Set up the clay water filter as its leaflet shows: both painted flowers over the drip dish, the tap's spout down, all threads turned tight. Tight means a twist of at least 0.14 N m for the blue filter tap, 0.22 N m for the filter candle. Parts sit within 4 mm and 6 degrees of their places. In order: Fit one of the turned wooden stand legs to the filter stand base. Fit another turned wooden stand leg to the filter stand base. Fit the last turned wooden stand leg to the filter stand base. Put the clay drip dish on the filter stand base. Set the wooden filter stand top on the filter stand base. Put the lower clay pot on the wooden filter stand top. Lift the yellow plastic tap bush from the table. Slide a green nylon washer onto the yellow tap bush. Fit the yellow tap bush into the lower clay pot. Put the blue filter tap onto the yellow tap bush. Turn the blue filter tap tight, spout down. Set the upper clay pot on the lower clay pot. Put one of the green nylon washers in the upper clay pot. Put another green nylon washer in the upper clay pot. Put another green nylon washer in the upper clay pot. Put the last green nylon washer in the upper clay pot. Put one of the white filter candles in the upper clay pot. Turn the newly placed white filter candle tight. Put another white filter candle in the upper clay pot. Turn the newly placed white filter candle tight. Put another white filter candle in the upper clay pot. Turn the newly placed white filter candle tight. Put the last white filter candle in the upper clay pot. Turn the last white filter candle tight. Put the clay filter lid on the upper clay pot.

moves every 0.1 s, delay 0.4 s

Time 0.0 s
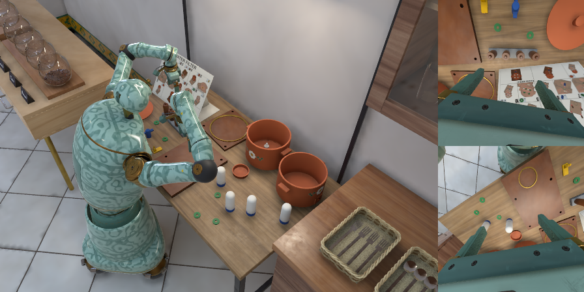C546 R459775532500600501459499591110e482749468 L435793643500600500459500591110e374757678

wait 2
L503500499500498498500
L508501499500496496500
R499499500 L515501499499494493500e502499499
L521501499499492489500e500498499
L528500499499490485500e500498499
L535498499498489482500e500500500
L542495500498490478500e501501500
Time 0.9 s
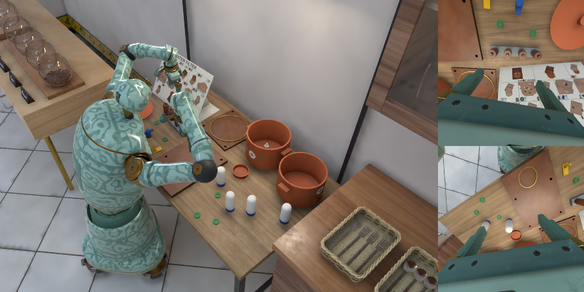C546 R459775532500600501459499591110e482749469 L438793643505600500454503589110e375757678

L548490501498491474500e501501500
L551483500498494471500e502501500
L554475499499497468500e501502501
L553468497499500466500e501501500
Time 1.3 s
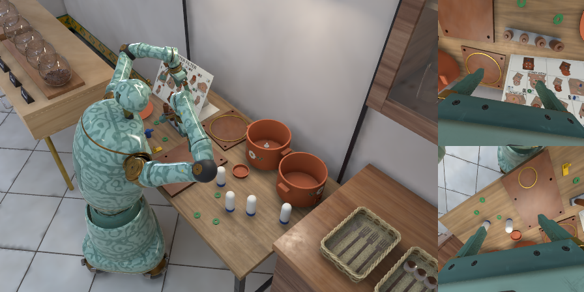C546 R459775532500600501459499591110e482749469 L453793643530596501444517581110e376757678

L549462493500504465500e501501500
L542457489501508465500e500501500
L534454483503511466500e501501500
L525455478504514468500e500503501
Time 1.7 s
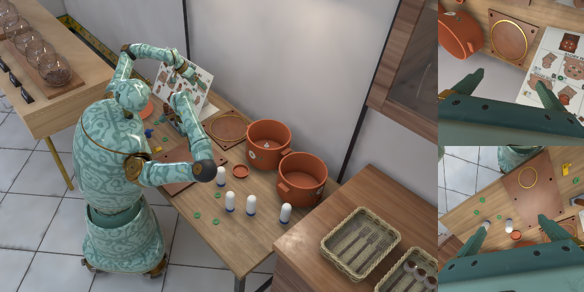C546 R459775532500600501459499591110e482749469 L475784643567574502452541577110e377757678

L517458473505517471500e500502501
L508462470506518474500e501501500
L501469469507518477500e501501500
L496477470507517481500e500503501
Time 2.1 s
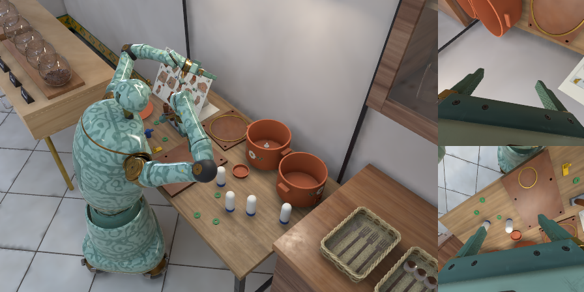C546 R459775532500600501459499591110e482749469 L491766637593537492486552584110e378757677

L493483474506515486500e502503500
L493488478505512489500e501500500
L494492484504509492500e501500500
L495496490503506496500
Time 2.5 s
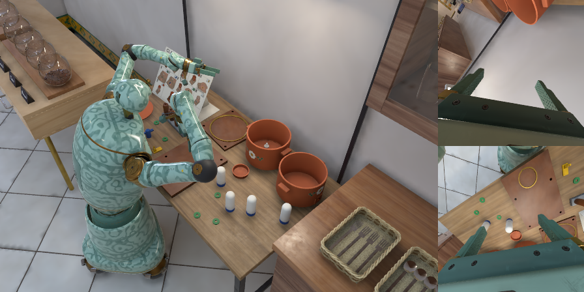C546 R459775532500600501459499591110e482749469 L493753625595508470524542588110e378757677

L498498496
hold
L499499499
L499499500500500499500
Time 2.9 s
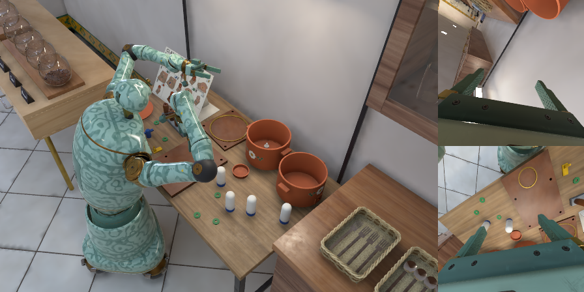C546 R459775532500600501459499591110e482749469 L490750618591500458540533586110e378757677

L499500500
L499500499
L498498497501502499500
L496497493502504497500
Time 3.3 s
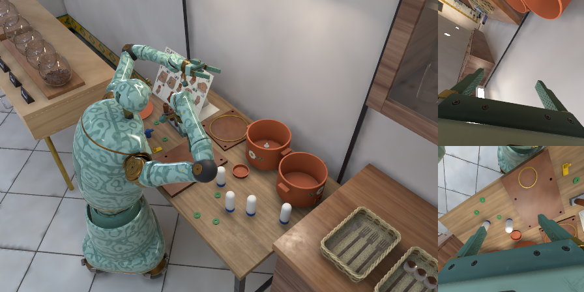C546 R459775532500600501459499591110e482749469 L490749618590499457540532586110e379757677

L493496489503506495500
L490496485504509494500
L487496481505512493500
L483498478506514492500
